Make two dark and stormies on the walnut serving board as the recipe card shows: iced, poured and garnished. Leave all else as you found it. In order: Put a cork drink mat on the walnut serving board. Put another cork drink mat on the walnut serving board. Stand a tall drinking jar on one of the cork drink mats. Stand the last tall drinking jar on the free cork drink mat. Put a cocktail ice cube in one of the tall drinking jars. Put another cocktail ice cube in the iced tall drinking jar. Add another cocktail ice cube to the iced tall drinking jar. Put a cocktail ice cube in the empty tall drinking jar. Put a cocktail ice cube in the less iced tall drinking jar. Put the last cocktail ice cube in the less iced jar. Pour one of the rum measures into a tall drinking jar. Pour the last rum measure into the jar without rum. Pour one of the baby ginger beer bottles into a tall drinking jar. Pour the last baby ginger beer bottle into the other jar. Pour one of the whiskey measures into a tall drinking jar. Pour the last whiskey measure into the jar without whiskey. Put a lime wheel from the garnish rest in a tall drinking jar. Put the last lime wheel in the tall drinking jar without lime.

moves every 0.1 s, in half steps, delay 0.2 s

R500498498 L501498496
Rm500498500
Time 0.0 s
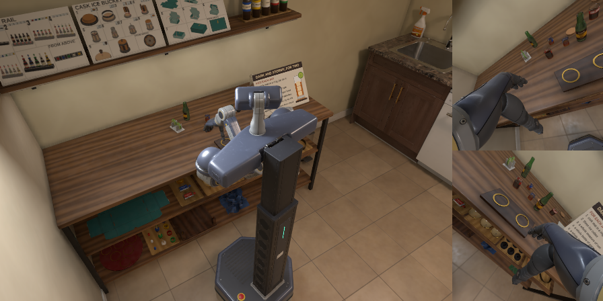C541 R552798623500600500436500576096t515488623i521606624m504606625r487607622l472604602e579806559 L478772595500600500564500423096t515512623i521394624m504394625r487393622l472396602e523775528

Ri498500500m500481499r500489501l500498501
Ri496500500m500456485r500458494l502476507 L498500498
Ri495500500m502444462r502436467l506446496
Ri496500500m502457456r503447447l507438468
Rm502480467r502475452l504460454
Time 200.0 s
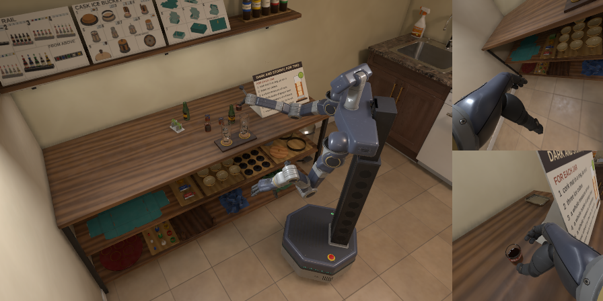C541 R520807724449574543565500576056t515511624i523582625m506582625r490540566l478539559e604791671 L541813518501600504596501471096t515512623i521394624m504394625r487393622l472396602e599822535

R482530517
R480530516
R482528517
R487520512
R492512507
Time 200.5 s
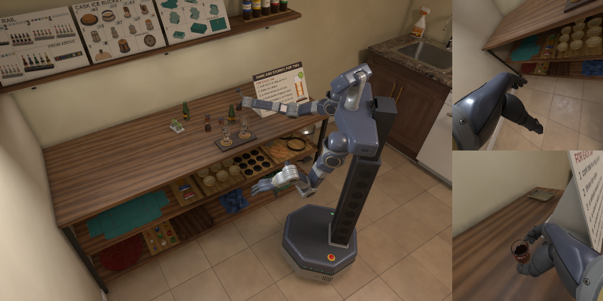C541 R515815728449574543565500576056t515511624i523582625m506582625r490540566l478539559e600789670 L541813519501600504596501471096t515512623i521394624m504394625r487393622l472396602e599822535

R497506503
R500502500498502500500
R502498498
R502496498500500500500t500505500i500496500m500496500
Ri500495500m500495500
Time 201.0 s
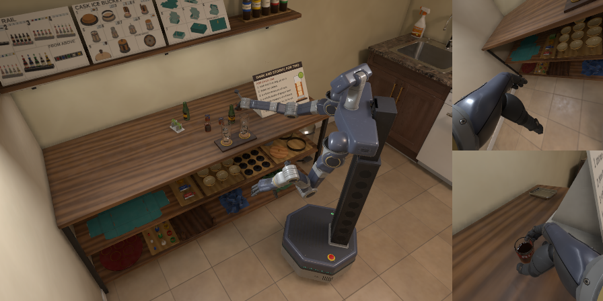C541 R513818730449575543565500576056t515511624i523582625m506582625r490540566l478539559e597787668 L541813519501600504596501471096t515512623i521394624m504394625r487393622l472396602e599822535

Rt500505500i500495500m500495500
Rt500504500i500495500m500495500
Rt500504500i500495500m500495500
Rt500504500i500495500m500495500
Rt500504500i500495500m500495500
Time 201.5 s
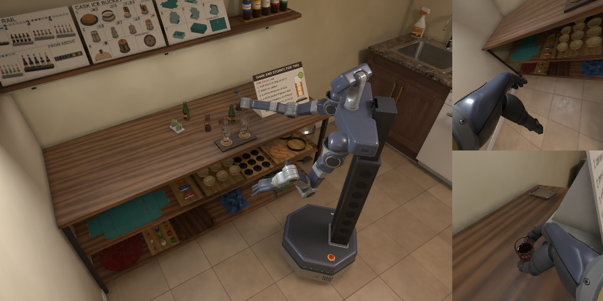C541 R513818730449574543565500576044t515517624i523576625m506576625r490540566l478539559e597787668 L541813519501600504596501471096t515512623i521394624m504394625r487393622l472396602e599822535

Rt500504500i500495500m500495500
Rt500504499i500498499m500498499
Rt501513498i499495499m500495498r500500498l501500498
Rt502522495i499491498m500491497r500500497
Rt502523494i499490498m500490497l501500497
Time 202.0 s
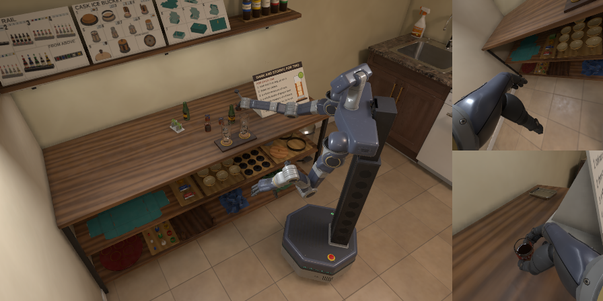C541 R513818730449574543565500576038t515519625i524572625m506572625r490540566l478539559e597787668 L541813519501600504596501471096t515512623i521394624m504394625r487393622l472396602e599822535

Rt502524494i499488498m499488497r500500497l501500497
Ri499487497m499488496r500500497
Rl500500498
Rr500500497l500500498
hold
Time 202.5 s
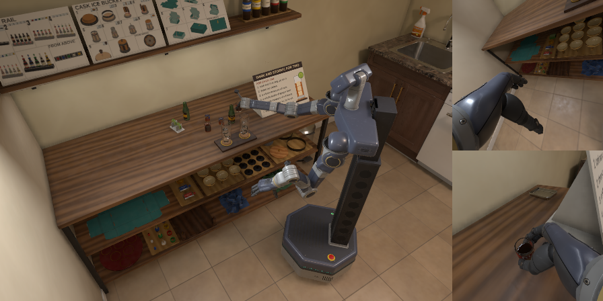C541 R513818730449574543565500576035t515521624i524571626m506572625r490540561l479539555e597787668 L541813518501600504596501471096t515512623i521394624m504394625r487393622l472396602e599822535

Rr500501497l500501498
hold
hold
Rr500501499l500501499
hold
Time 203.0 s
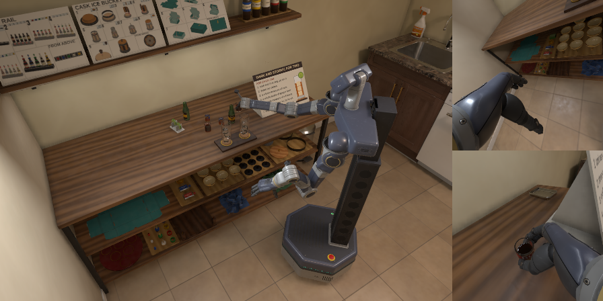C541 R513818730449574543565500576035t515521624i524571625m506571625r490541557l478541552e597787668 L541813519501600504596501471096t515512623i521394624m504394625r487393622l472396602e599822535

hold
R504482499r499501499l500501499
R504464499
R501444496500492500500
R500430490500484500500
R498416481500476500500e521494525
R497410469500468500500r500501499e521492527
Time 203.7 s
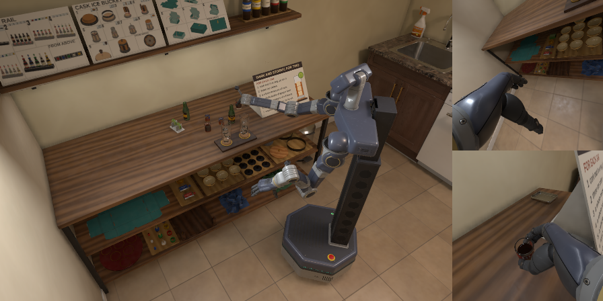C541 R513810729448575541562500579035t515521624i524571625m506571625r490542556l478542551e598786670 L541813519501600504596501471096t515512623i521394624m504394625r487393622l472396602e599822535

R495410458500464500500e518494520
R497414450500464500500e513494515
R499422449500464500500e511494515
R501430447500464502500e511492515
R505440450500466502500
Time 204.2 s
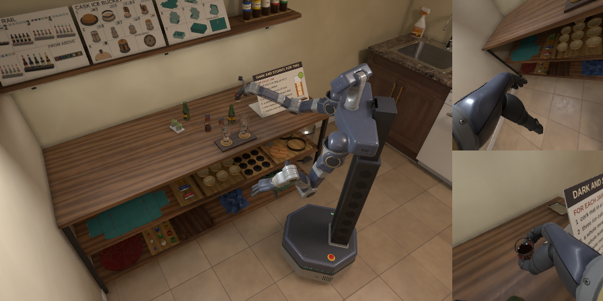C541 R511786718438575523535500594035t515521624i524571625m506571625r490543556l478542551e603785676 L541813519501600504596501471096t515512623i521394624m504394625r487393622l472396602e599822535

R506450452502464500500
R509460457500464500500
R511466459500464500500
R512474464500464500500
R512482464500464500500
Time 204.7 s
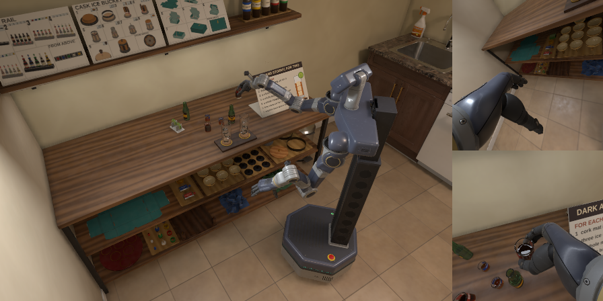C541 R512773705433574502502500600035t515521624i524571625m506571625r490543556l478542551e607784679 L541813519501600504596501471096t515512623i521394624m504394625r487393622l472396602e599822535

R514488466500464500500e522506511
R513494468500464500500e524508511
R515500470498466500500
R515506470498466500500
R513510468500464500500
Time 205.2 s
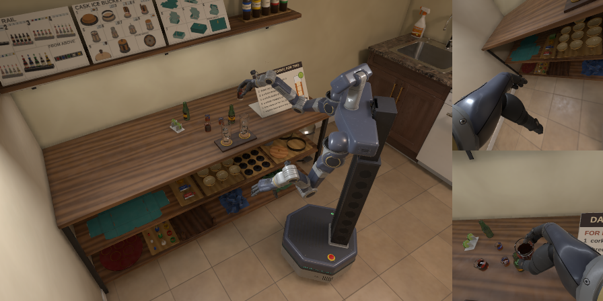C541 R515770695437575480469500595035t515521624i524571625m506571625r490543556l478542551e612786682 L541813519501600504596501471096t515512623i521394624m504394625r487393622l472396602e599822535

R513514468500464502500
R514520466500464502500
R512522464500466500500
R509520461500468500500
R507516459500472500500e511510496
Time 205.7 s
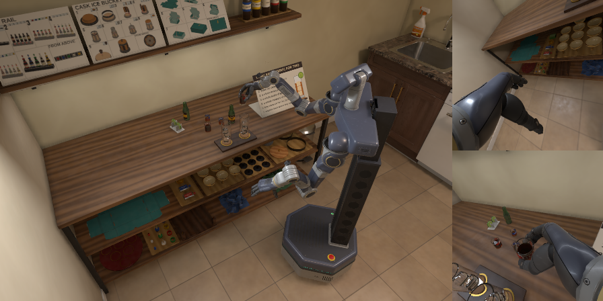C541 R519774686447574460439500580035t515521624i524571625m506571625r490543556l478542551e618792681 L541813519501600504596501471096t515512623i521394624m504394625r487393622l472396602e599822535

R506510462500478500500e506504499
R505504468500484500500
R502500480
hold
hold
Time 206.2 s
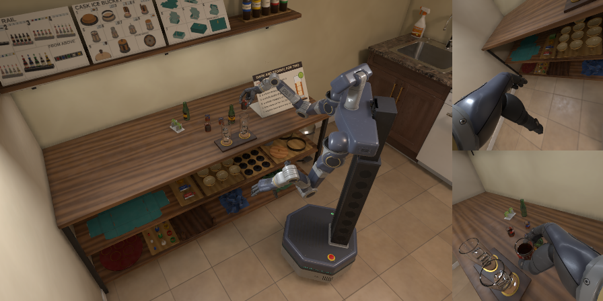C541 R520778676456574449424500565035t515521624i524571625m506571625r490543556l478542551e620794680 L541813519501600504596501471096t515512623i521394624m504394625r487393622l472396602e599822535

hold
hold
hold
hold
hold
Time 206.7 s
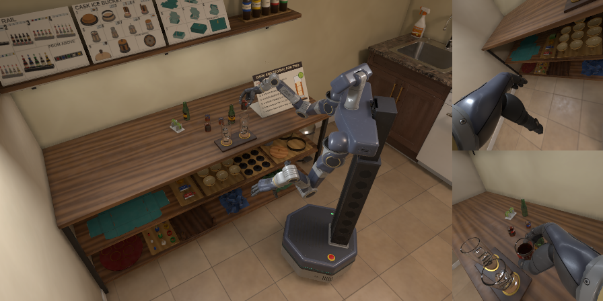C541 R520778676456574449424500565035t515521624i524571625m506571625r490543556l478542551e620794680 L541813519501600504596501471096t515512623i521394624m504394625r487393622l472396602e599822535

R502496492506500499500
R501496486512500501500
R502494480518500500500
R502494474525500499500
R501492469533500501500
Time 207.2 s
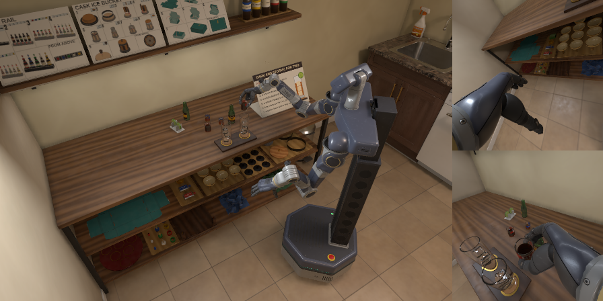C541 R520777674456577454424496565035t515521624i524571625m506571625r490543556l478542551e619794680 L541813519501600504596501471096t515512623i521394624m504394625r487393622l472396602e599822535

R501494467535500499500
R501494469535500499500
R500494471537498500500
R502494472537498500500e490484506
R504494474537500500500e489482506
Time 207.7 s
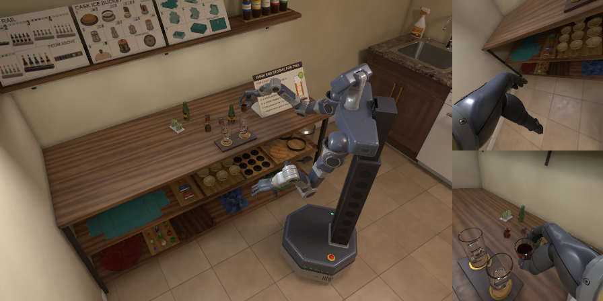C541 R520777668457588480424477561035t515521624i524571625m506571625r490543556l478542551e617793680 L541813518501600504596501471096t515512623i521394624m504394625r487393622l472396602e599822535

R503494478535500499500e487486503
R502496480535500499500e485486501
R501498484533500501500e489488502
R501498488529500500500
R502498490527500500500
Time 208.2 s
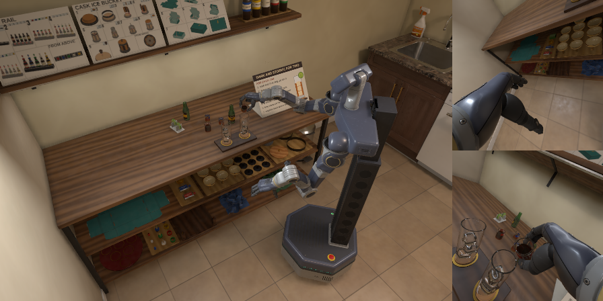C541 R520776663457590510424458549035t515521624i524571625m506571625r490543556l478542551e614789681 L541813518501600504596501471096t515512623i521394624m504394625r487393622l472396602e599822535

R502498492525500499500
R501500494522500501500
R502500492522500501500
R504500493523500499500
R504498493523500499500
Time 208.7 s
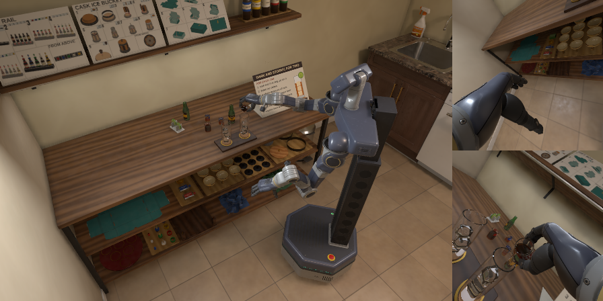C541 R520776662457585531424448538035t515521624i524571625m506571625r490543556l478542551e612787682 L541813518501600504596501471096t515512623i521394624m504394625r487393622l472396602e599822535

R501500494522500501500e497488505
R501500494522500501500
R503498497522500501500
R503500495523500499500
R503500495525500499500
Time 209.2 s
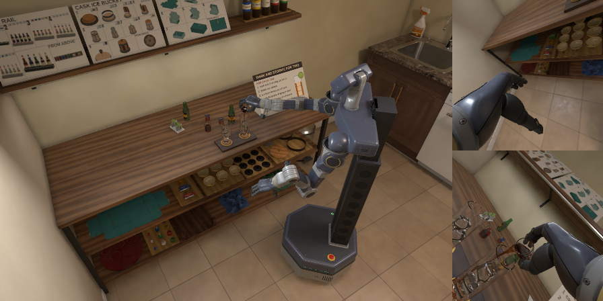C541 R520776661457576549424441526035t515521624i524571625m506571625r490543556l478542551e611784682 L541813518501600504596501471096t515512623i521394624m504394625r487393622l472396602e599822535

R501500494524500501500
R501500494522500501500
R501500494523500499500
R501498494523500499500
R501498494522500501500e493486503
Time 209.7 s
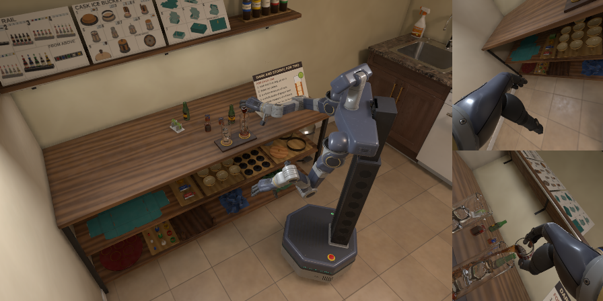C541 R520776660457564564424437512035t515521624i524571625m506571625r490543556l478542551e610783682 L541813518501600504596501471096t515512623i521394624m504394625r487393622l472396602e599822535

R503498495522500501500
R504496493523500499500
R502496492525500499500
R502498492524500501500
R502498492525500499500
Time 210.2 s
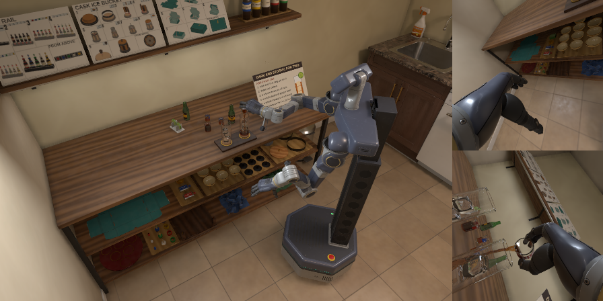C541 R520775659458548577423436498035t515521624i524571625m506571625r490543556l478542551e608780683 L541813518501600504596501471096t515512623i521394624m504394625r487393622l472396602e599822535

R502498492525500499500
R502498492520500500500
R503498495516500501500e494488501
R503498497
hold
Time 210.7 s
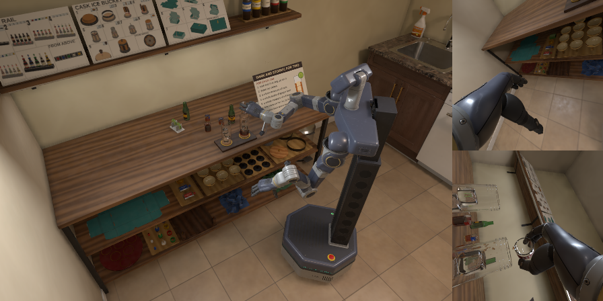C541 R520774658458531585423438484035t515521624i524571625m506571625r490543556l478542551e607778683 L541813518501600504596501471096t515512623i521394624m504394625r487393622l472396602e599822535

hold
hold
hold
R502496500494500499500
R503496505486500499500
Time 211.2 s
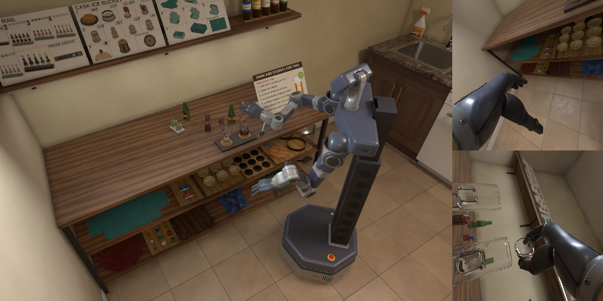C541 R520774658458529586424438483035t515521624i524571625m506571625r490543556l478542551e606777683 L541813518501600504596501471096t515512623i521394624m504394625r487393622l472396602e599822535

R503496507478500499500
R502494509469500501500
R502494509465500501500
R502494509465500501500e508508502
R502494509467500501500
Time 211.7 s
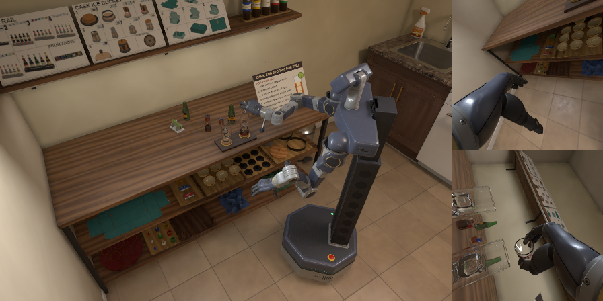C541 R520774659458545578423436496035t515521624i524571625m506571625r490543556l478542551e607779683 L541813518501600504596501471096t515512623i521394624m504394625r487393622l472396602e599822535

R502492509469500501500
R502488511475502503500
R503480515482506506500
R500478527483514511500
R498478536482520515500
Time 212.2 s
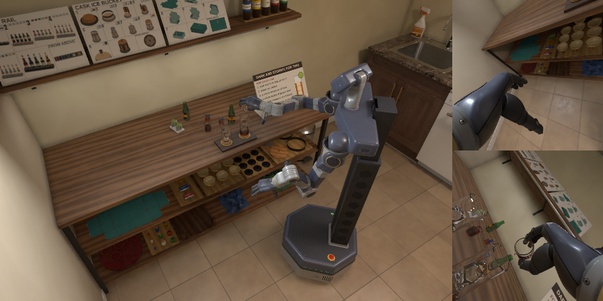C541 R520772662458565563425436515035t515521624i524571625m506571625r490543556l478542551e609781683 L541813518501600504596501471096t515512623i521394624m504394625r487393622l472396602e600822535

R497488542484522519500
R497500542484524519500e497510493
R496508544482524518500e499512494
R497512542482524518500e498516489
R497518542482524518500e499518487
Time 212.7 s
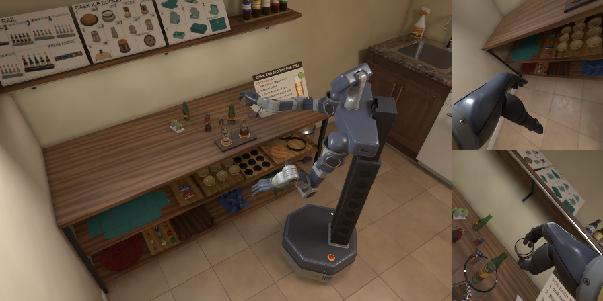C541 R518770672459569560440430539035t515521624i524571625m506571625r490543556l478542551e608783681 L541813518501600504596501471096t515512623i521394624m504394625r487393622l472396602e599822535

R497522542482524518500
R499522543482524518500
R499522543482526518500
R499524543481526520500
R499524543481524520500
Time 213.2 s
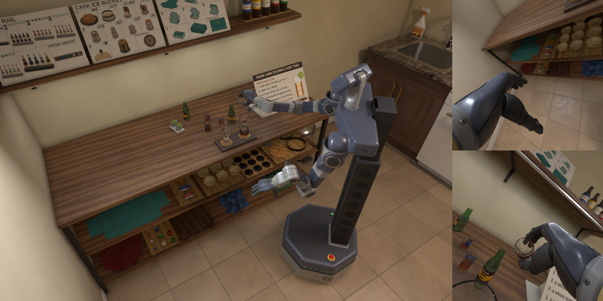C541 R517776684460573556464431563035t515521624i524571625m506571625r490543556l478542551e608788678 L541813518501600504596501471096t515512623i521394624m504394625r487393622l472396602e599822535

R500522545482524518500
R500522545482524518500e493502492
R498522545484524519500
R498520547484524519500
R500522545481522520500
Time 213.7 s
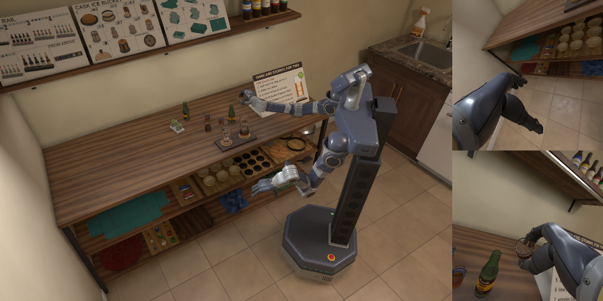C541 R516783697460575552493440580035t515521624i524571625m506571625r490543556l478542551e607792674 L541813518501600504596501471096t515512623i521394624m504394625r487393622l472396602e599822535

R500522545481522520500
R498522547481524520500
R498522547484524519500
R498522547484524519500
R498524547481524520500
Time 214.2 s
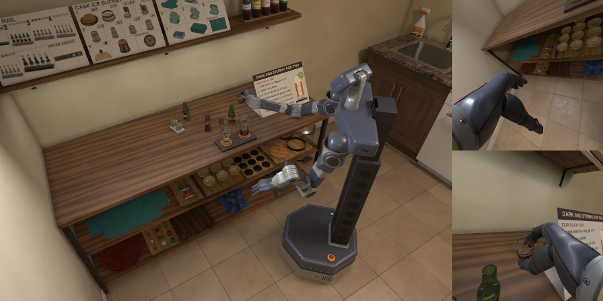C541 R515790710457576548522457588035t515521624i524571625m506571625r490543556l478542551e605792672 L541813518501600504596501471096t515512623i521394624m504394625r487393622l472396602e599822535

R498526547481524520500
R498530545483522521500
R499532543483522521500e482484498
R499538541481524520500e480480498
R497544534482524518500
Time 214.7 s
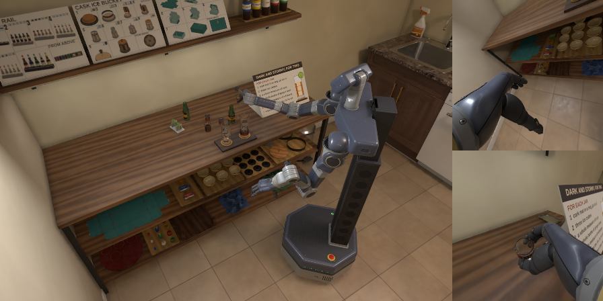C541 R514798723453576545547478585035t515521624i524571625m506571625r490543556l478542551e600790670 L541813518501600504596501471096t515512623i521394624m504394625r487393622l472396602e599822535

R498550526484522517500
R501550515489514514500
R503548505492508508500
R504540501
R502528498
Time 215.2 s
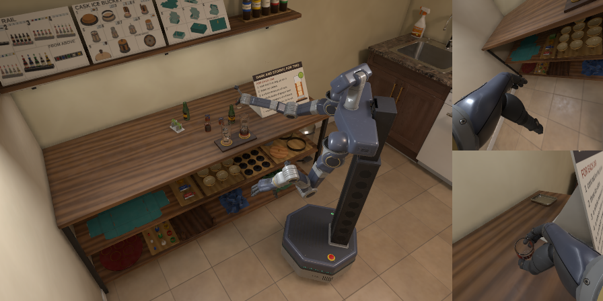C541 R513811730449574543564499577035t515521624i524571625m506571625r490543556l478542551e596787668 L541813519501600504596501471096t515512623i521394624m504394625r487393622l472396602e599822535

R502518498
R502512498t501518496i499491498m500491498
R502506498t500506499i500497499m500497499
Rt500499500i500501500m500501500
Rt500498500i500502500m500502500
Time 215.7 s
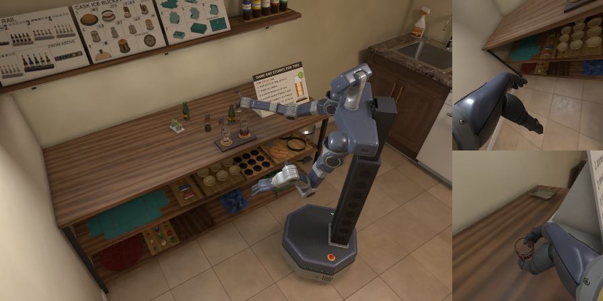C541 R513818730449575543565500576035t515521624i524571625m506572625r490543556l478542551e596788666 L541813518501600504596501471096t515512623i521394624m504394625r487393622l472396602e599822535

Rt500497500i500503500m500503500
Rt500496500i500504500m500504500
Rt500492500i500509500m500509500r500500503l501498502
Rm500507500r500499504l500499503
Rt500496500r500498507l501498506
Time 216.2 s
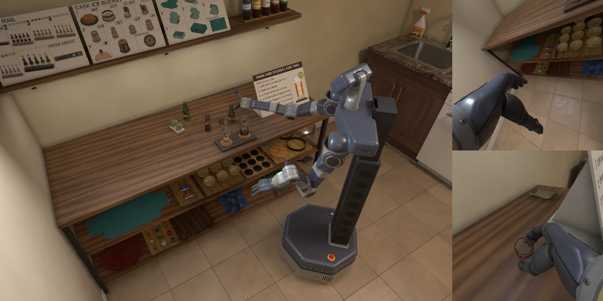C541 R513818730449575543565500576044t515517624i524576625m506576625r490543556l478542551e596789666 L541813518501600504596501471096t515512623i521394624m504394625r487393622l472396602e599822535

Rr500499504
Rr500500504l500499502
Rr500500502l500500502
Rr500500502
Rr500500502
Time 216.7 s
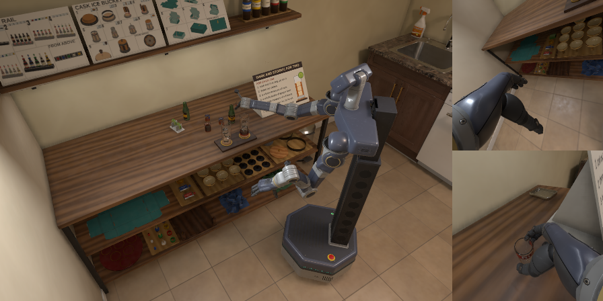C541 R513818730449575543565500576056t515511624i524582625m506582625r490541563l478539557e596789666 L541813518501600504596501471096t515512623i521394624m504394625r487393622l472396602e599822535

Rr500500502l501500502
R503496497
R510486490r500499501
R520472484
R529460478
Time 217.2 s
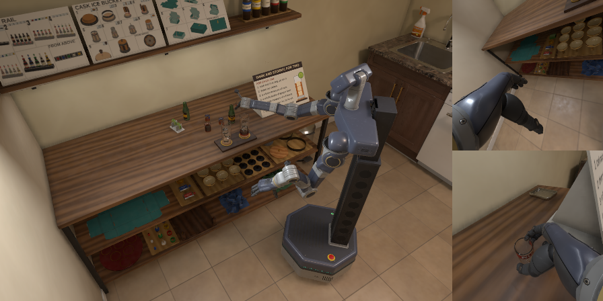C541 R513818730449575543565500576056t515511624i524582625m506582625r490541566l479539559e596789666 L541813519501600504596501471096t515512623i521394624m504394625r487393622l472396602e599822535

R535452473
R530444468500496500500
R522438466498492500500e513502513
R508428465498486500500e503488515
R495418466498480500500e495480513
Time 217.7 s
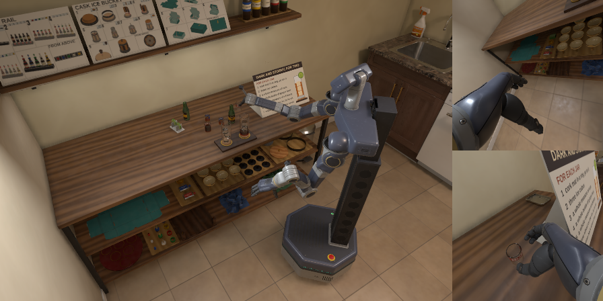C541 R520805723448575542563500578056t515511624i524582625m506582625r490540566l479539560e602794668 L541813518501600504596501471096t515512623i521394624m504394625r487393622l472396602e599822535

R494414472498474502500
R500420484496472501500
R507438495498478500500
R510460502498484500500
R507480504498490502500
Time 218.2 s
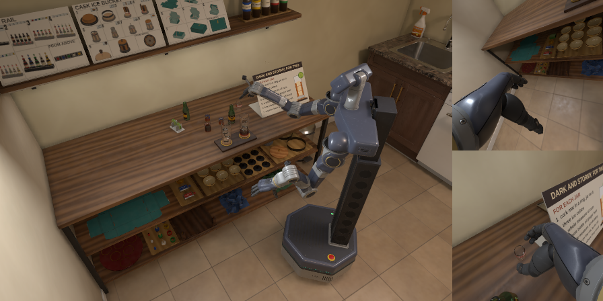C541 R520784716441575528545503589056t515511624i524582625m506582625r490540566l479539560e603790672 L541813518501600504596501471096t515512623i521394624m504394625r487393622l472396602e599822535

hold
hold
hold
hold
R502500498
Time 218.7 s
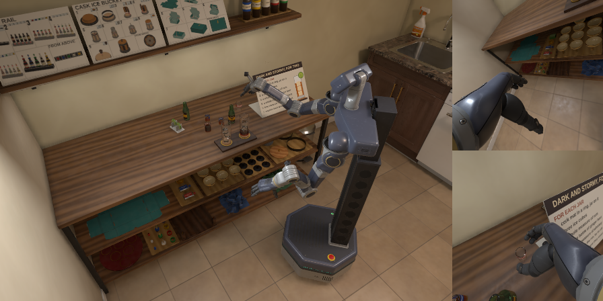C541 R521781716439575524540504592056t515511624i524582625m506582625r490540566l479539560e604789674 L541813519501600504596501471096t515512623i521394624m504394625r487393622l472396602e599822535

hold
hold
hold
B501501500
B502503498
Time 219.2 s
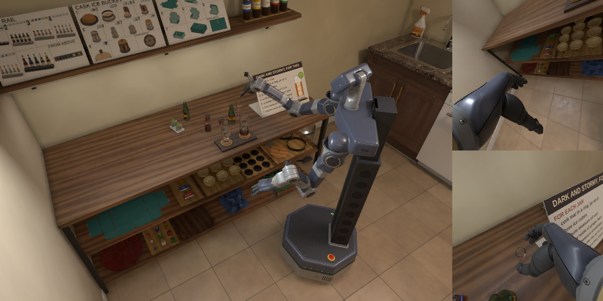C541 R521781716439575524540504592056t515511624i524582625m506582625r490540566l479539560e604789674 L541813519501600504596501471096t515512623i521394624m504394625r487393622l472396602e599822535

B504507496
B507512494
B510516492
B512519490
B514523488
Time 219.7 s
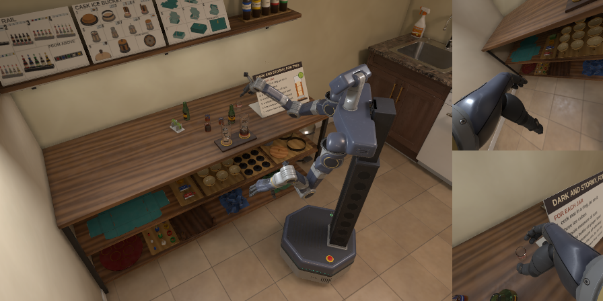C541 R520781715439575525541504591056t515511624i524582625m506582625r490540566l479539560e603789672 L537813517500600504595501469096t515512623i521394624m504394625r487393622l472396602e596822533

B517527487
B519530485
B521533483
B523537481
B526540479
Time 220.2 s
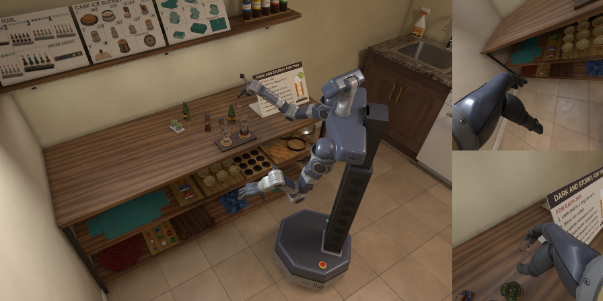C541 R515781710440575528546504589056t515511624i524582625m506582625r490540566l479539560e596789664 L522813512501600504594501465096t515512623i521394624m504394625r487393622l472396602e583822525

B528542478
B529545477
R500500498 B531548475
B532551473
B534553472
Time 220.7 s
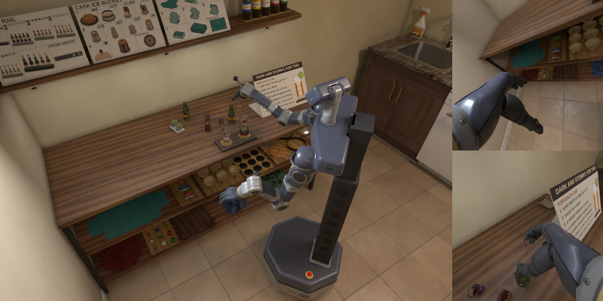C541 R506781703443575533553504585056t515511624i524582625m506582625r490540566l479539560e584789651 L497813505501600504590501457096t515512623i521394624m504394625r487393622l472396602e560822514

B535555472
B537556471
B538558470
B539559469
B539560468
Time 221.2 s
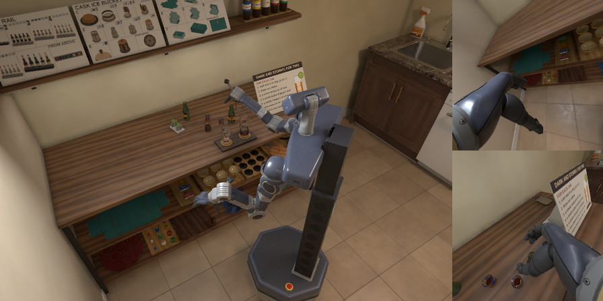C541 R494781695447575539562504578056t515511624i524582625m506582625r490540566l479539560e566789635 L464813499502600504585501447096t515512623i521394624m504394625r487393622l472396602e528822501

B540561468
B541562468
B541563468
B541563467
B541563467
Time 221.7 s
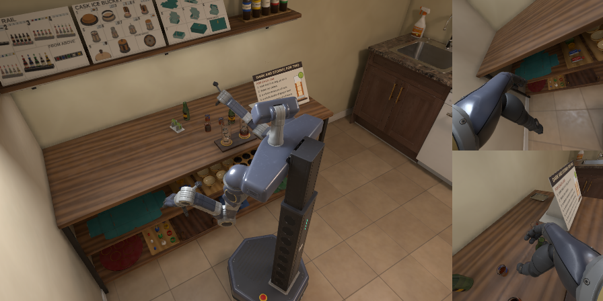C541 R480781688452575545571504570056t515511624i524582625m506582625r490540566l479539560e544789619 L426813497502600504578501437096t515512623i521394624m504394625r487393622l472396602e490822491

B541562467
B540562468
B540561468
B539560469
B538559469
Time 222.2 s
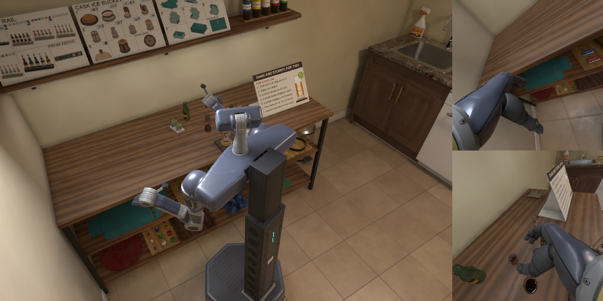C541 R465781682458575550579504561056t515511624i524582625m506582625r490540566l479539560e520789606 L387813499503600503570501428096t515512623i521394624m504394625r487393622l472396602e451822486

B537557470
B536556471
B535554472
B534552473
B532549475
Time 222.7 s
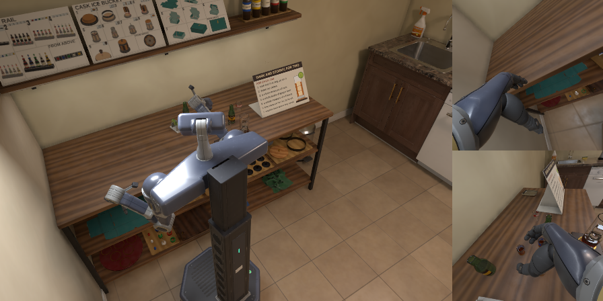C541 R450781678464575555586504551056t515511624i524582625m506582625r490540566l479539560e496789596 L352813505503600503561501421096t515512623i521394624m504394625r487393622l472396602e413822485

B530547476
B528544477
B527541478
B525538480
B522536482
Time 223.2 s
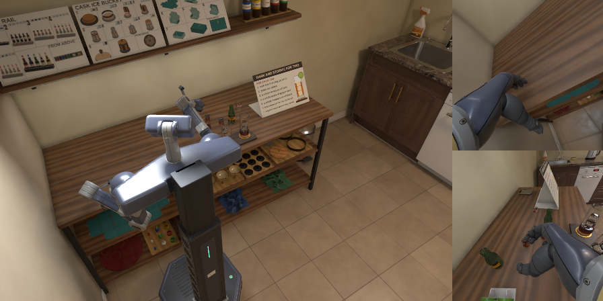C541 R438781676469575558590503543056t515511624i524582625m506582625r490540566l479539560e475789590 L324813514503600503553501415096t515512623i521394624m504394625r487393622l472396602e382822488

B520532484
B518528485
B516525487
B513522489
B511518491
